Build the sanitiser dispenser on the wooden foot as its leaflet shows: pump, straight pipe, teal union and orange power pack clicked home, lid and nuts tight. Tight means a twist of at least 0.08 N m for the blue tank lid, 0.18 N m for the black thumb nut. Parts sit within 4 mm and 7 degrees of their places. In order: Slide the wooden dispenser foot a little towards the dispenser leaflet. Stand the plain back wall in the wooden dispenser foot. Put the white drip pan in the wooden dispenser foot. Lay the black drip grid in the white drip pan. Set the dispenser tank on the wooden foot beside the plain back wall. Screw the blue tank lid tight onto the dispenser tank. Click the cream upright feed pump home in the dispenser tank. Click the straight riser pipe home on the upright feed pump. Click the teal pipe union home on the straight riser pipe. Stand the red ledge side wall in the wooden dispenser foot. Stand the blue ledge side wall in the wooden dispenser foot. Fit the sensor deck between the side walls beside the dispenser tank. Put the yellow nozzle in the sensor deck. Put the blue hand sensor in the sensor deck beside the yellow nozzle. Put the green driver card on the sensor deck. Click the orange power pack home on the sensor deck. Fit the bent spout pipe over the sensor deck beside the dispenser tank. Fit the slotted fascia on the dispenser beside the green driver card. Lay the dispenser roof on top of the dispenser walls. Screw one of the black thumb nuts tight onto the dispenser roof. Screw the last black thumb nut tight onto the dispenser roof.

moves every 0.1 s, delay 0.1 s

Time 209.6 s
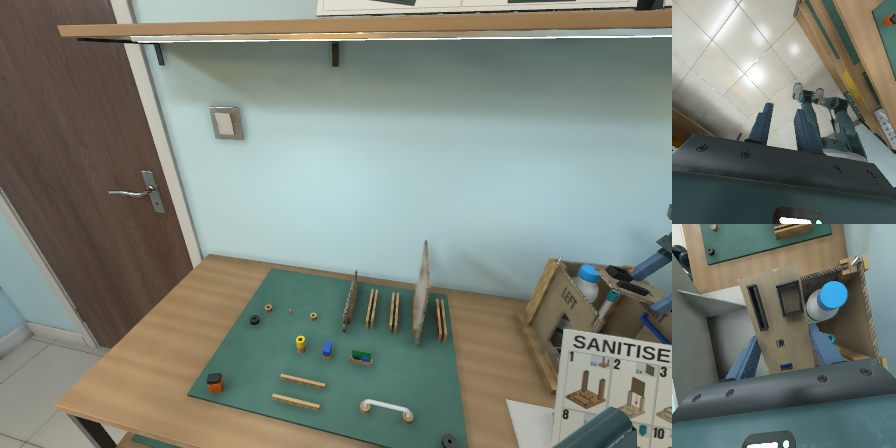C530 R642598349456589510521499598065e621548283 L391565256500600501592500540030e370536188 E476530

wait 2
R499504500
R499514500
R500523500
R500527500
R500527500500500498500
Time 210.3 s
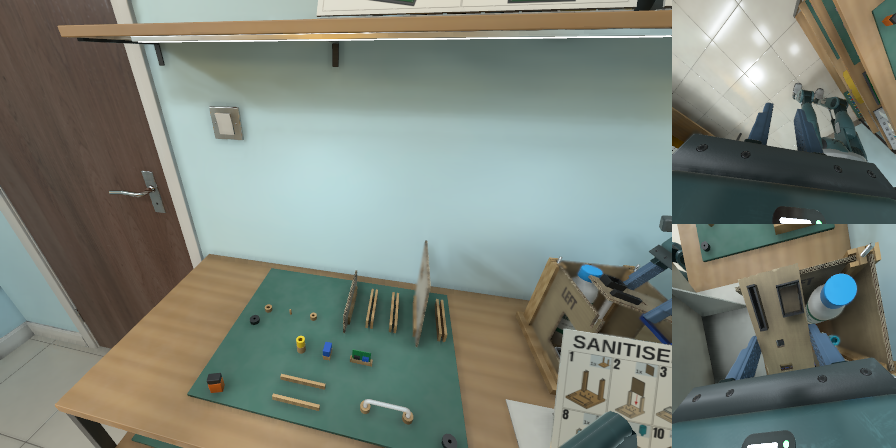C530 R641608349456589510521499598065e621548284 L391565256500600501592500540030e370536188 E476530

R500520499499500494500
R500513499498500491500
R500508500498500490500
R501507500498500490500
R501506500499500490500
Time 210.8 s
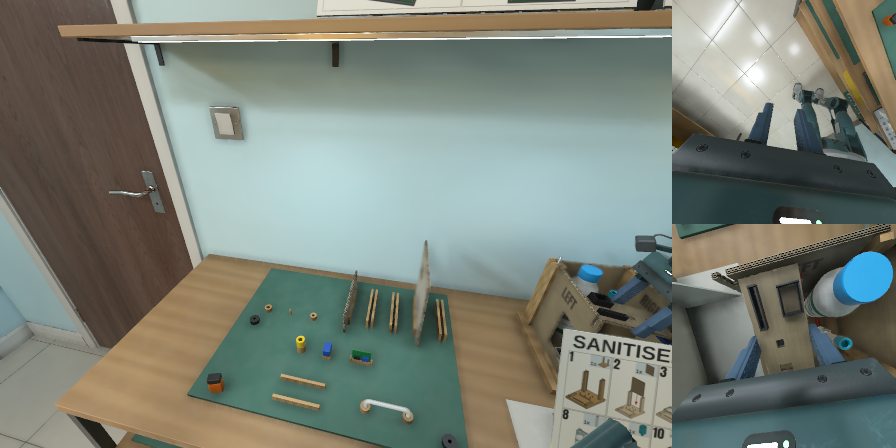C530 R642614349470595507520499598065e622549281 L391565256500600501592500540030e370536188 E476530

R500505500499500490500
R500505500498500491500
R500504500498500493500
R500502500499500496500
hold
